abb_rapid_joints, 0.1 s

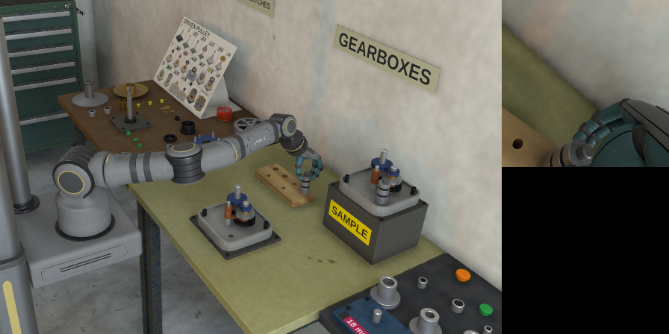R joints 40 81 86 53 -96 59 27, 694 -109 80, 0 0 -100, 98 -18 0, 24, tips 12 20 104, 20 56 105, 5 57 105. Torso joints 537. Base. Camera -259 -1198 947, 49 71 -51, 84 -54 6
MoveAbsJ [40.4,80.7,86.2,53.5,-96.2,58.9,27.4], vmax, fine, tool0;
g_MoveTo 23.8;
Set_thumb [12.5,19.7,104.2];
Set_index [20.2,55.6,105.5];
Set_middle [5.5,56.5,104.8];
Set_torso [536.8];
Set_base [0.0,0.0,0.0];

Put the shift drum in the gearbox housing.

MoveAbsJ [40.2,79.7,86.7,52.9,-95.4,59.8,26.7], vmax, fine, tool0;
g_MoveTo 8.8;
Set_thumb [13.5,29.7,102.1];
Set_index [19.4,49.6,103.7];
Set_middle [5.5,53.1,103.8];
Set_base [-0.2,0.0,0.0];
